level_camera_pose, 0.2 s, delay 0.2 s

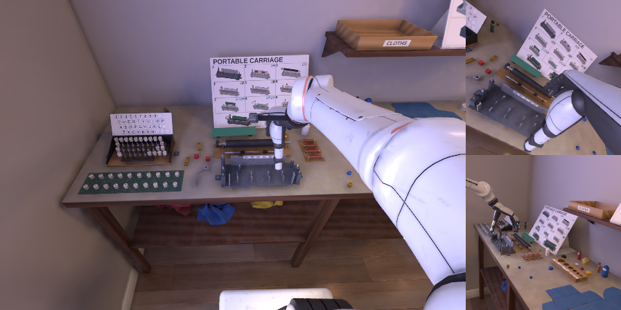R 134 488 520, 0 100 0, -2 0 100, 135, tips 21 -15 175, 28 148 177, 6 134 177, -18 141 173, -40 144 147. Base. Camera 628, 0 71 71, 100 0 0
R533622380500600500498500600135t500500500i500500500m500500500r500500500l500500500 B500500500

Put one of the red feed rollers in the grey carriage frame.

R533622380500600500498500600100i493500499m503428435r503414426l510410442
